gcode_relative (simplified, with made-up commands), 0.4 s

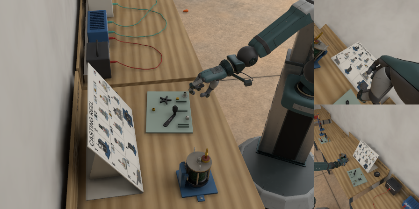R 476 -420 185, 35 -40 -85, 61 -60 53, 17, tips 17 24 106, 17 69 108, 6 43 74. Base. Camera 1394 -198 969, -69 -28 -66, -38 92 0

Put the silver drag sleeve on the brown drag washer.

G91 G1 X-82.1 Y-41.3 Z-23.4 A6.7 B5.1 C-9.0 S16.9
